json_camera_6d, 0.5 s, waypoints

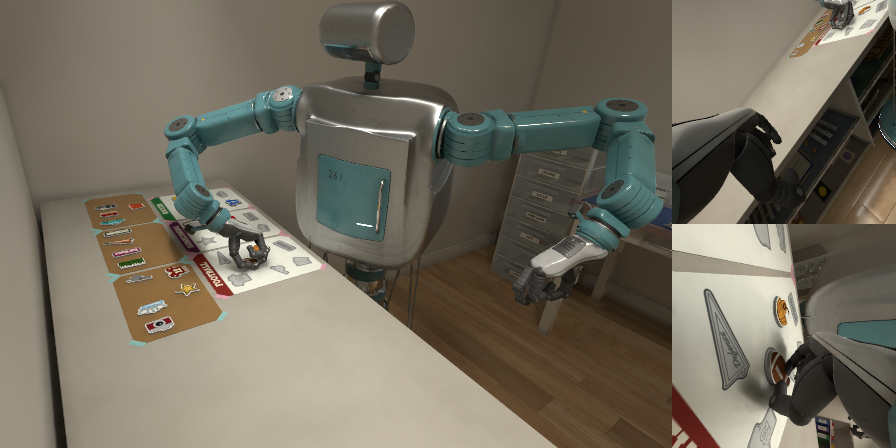R -199 110 1011, 32 94 -6, 76 -22 62, 3, tips 17 33 107, 18 58 108, 7 44 66. L 360 143 719, -7 91 42, 94 -8 33, 28, tips 16 -17 107, 16 -76 107, 6 -44 75. Base. Camera 535, 7 -91 -41
{"right": {"position": [-0.199, 0.110, 1.011], "rotation": [-0.569, 0.244, 0.785, 0.755, -0.221, 0.617], "gripper": 0.003, "thumb": [0.017, 0.033, 0.107], "index": [0.018, 0.058, 0.108], "middle": [0.007, 0.044, 0.066]}, "left": {"position": [0.360, 0.143, 0.719], "rotation": [-0.329, -0.415, 0.848, 0.942, -0.077, 0.327], "gripper": 0.028, "thumb": [0.016, -0.017, 0.107], "index": [0.016, -0.076, 0.107], "middle": [0.006, -0.044, 0.075]}, "base": [0.000, 0.000, 0.000]}

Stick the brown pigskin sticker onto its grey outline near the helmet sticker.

{"right": {"position": [-0.199, 0.111, 1.011], "rotation": [-0.569, 0.244, 0.785, 0.755, -0.222, 0.617], "gripper": 0.016, "thumb": [0.017, 0.022, 0.107], "index": [0.017, 0.070, 0.107], "middle": [0.007, 0.044, 0.070]}, "left": {"position": [0.360, 0.143, 0.719], "rotation": [-0.329, -0.415, 0.848, 0.942, -0.077, 0.327], "gripper": 0.027, "thumb": [0.017, -0.017, 0.106], "index": [0.016, -0.077, 0.107], "middle": [0.006, -0.044, 0.075]}, "base": [0.000, 0.000, 0.000]}
